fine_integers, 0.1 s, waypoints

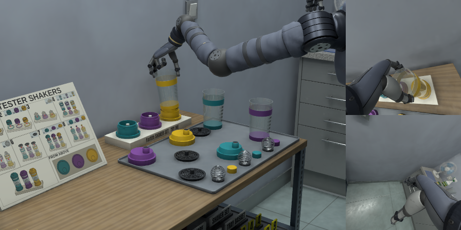R 588 -30 449, 0 0 -100, 100 0 0, 96, tips 15 -12 123, 21 106 124, 4 106 125, -13 107 122, -28 104 102. L 628 570 216, 0 -11 -99, -48 -87 10, 78, tips 15 -1 125, 24 -93 126, 7 -95 125, -10 -43 56, -22 -42 51. Base. Camera -1439 1007 738, 93 -21 -31, -22 -98 0
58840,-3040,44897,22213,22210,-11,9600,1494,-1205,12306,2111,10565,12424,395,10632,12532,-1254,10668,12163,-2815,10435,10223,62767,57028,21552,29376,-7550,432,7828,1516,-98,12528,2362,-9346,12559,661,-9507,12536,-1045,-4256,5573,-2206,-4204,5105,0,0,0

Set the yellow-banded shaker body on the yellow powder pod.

58881,-3115,44905,22215,22214,-5,9600,1492,-1200,12307,2113,10562,12425,393,10631,12533,-1256,10666,12164,-2816,10434,10224,62796,55933,21305,30962,-1975,116,6361,1616,-3567,12298,2112,-7440,12561,726,-7513,12336,-976,-4172,5660,-2134,-4121,5077,-1,10,-4
